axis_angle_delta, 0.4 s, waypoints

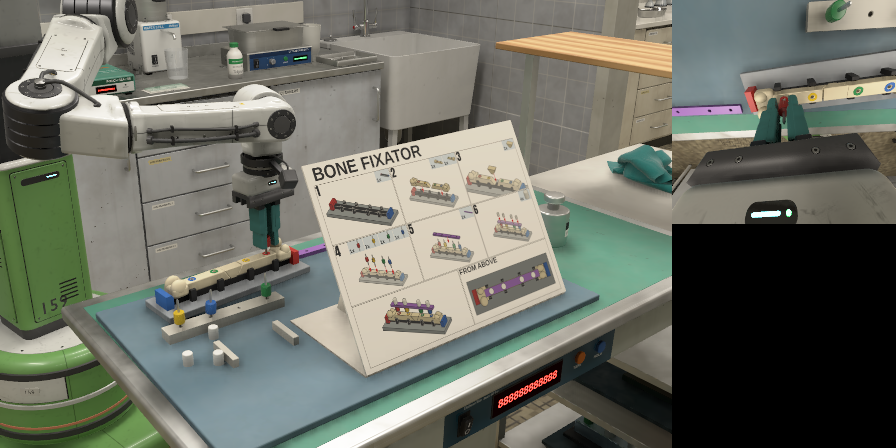R 683 58 84, 1 0 -100, -6 -100 0, 15. Base. Camera 1583 -734 599, -63 68 -38, 73 68 0

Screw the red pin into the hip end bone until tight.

position: 0.0 0.0 0.0; rotation: 0.01 0.01 -1.00 49.4; gripper: 0.0
base: 0.0 0.0 0.0
